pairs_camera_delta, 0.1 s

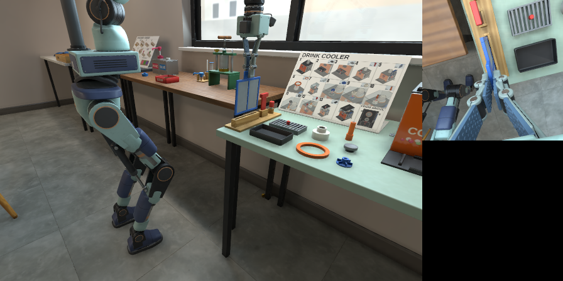R 141 -254 802, 0 90 43, 68 31 -66, 5. Base. Camera 1036, 0 -91 -42

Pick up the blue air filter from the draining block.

position x=+0 y=-6 z=-3 grip=-4
